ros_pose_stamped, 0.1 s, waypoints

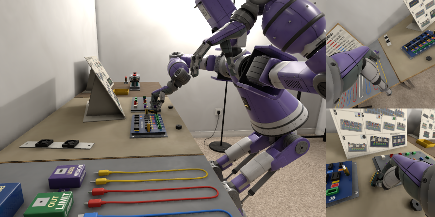R 478 -114 19, 26 35 -90, 80 -60 0, 2, tips 15 34 124, 16 59 125, 6 43 75, -10 40 66. L 348 367 259, 0 0 -100, -100 0 0, 96, tips 15 12 123, 21 -106 124, 4 -106 125, -13 -107 122. Base. Camera 565 965 317, -11 -96 -26, -99 12 1
right_pose: {position: {x: 0.4782, y: -0.1144, z: 0.0194}, orientation: {x: -0.871, y: -0.437, z: -0.199, w: 0.100}}
right_gripper: {position: 0.0019}
right_thumb: {thumb_x: 0.0149, thumb_y: 0.0342, thumb_z: 0.1242}
right_index: {index_x: 0.0161, index_y: 0.0587, index_z: 0.1255}
right_middle: {middle_x: 0.0060, middle_y: 0.0435, middle_z: 0.0747}
right_ring: {ring_x: -0.0098, ring_y: 0.0402, ring_z: 0.0664}
left_pose: {position: {x: 0.3475, y: 0.3674, z: 0.2594}, orientation: {x: -0.707, y: 0.707, z: 0.000, w: 0.000}}
left_gripper: {position: 0.0960}
left_thumb: {thumb_x: 0.0151, thumb_y: 0.0120, thumb_z: 0.1231}
left_index: {index_x: 0.0211, index_y: -0.1057, index_z: 0.1242}
left_middle: {middle_x: 0.0040, middle_y: -0.1062, middle_z: 0.1253}
left_ring: {ring_x: -0.0125, ring_y: -0.1069, ring_z: 0.1215}
base: {forward: 0.0000, left: 0.0000, turn_left: 0.000}

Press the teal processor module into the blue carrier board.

right_pose: {position: {x: 0.4825, y: -0.1116, z: 0.0174}, orientation: {x: -0.842, y: -0.486, z: -0.203, w: 0.117}}
right_gripper: {position: 0.0014}
right_thumb: {thumb_x: 0.0149, thumb_y: 0.0339, thumb_z: 0.1243}
right_index: {index_x: 0.0159, index_y: 0.0590, index_z: 0.1258}
right_middle: {middle_x: 0.0061, middle_y: 0.0439, middle_z: 0.0745}
right_ring: {ring_x: -0.0094, ring_y: 0.0403, ring_z: 0.0663}
left_pose: {position: {x: 0.3479, y: 0.3673, z: 0.2593}, orientation: {x: -0.707, y: 0.707, z: 0.000, w: 0.000}}
base: {forward: 0.0002, left: -0.0004, turn_left: 0.001}
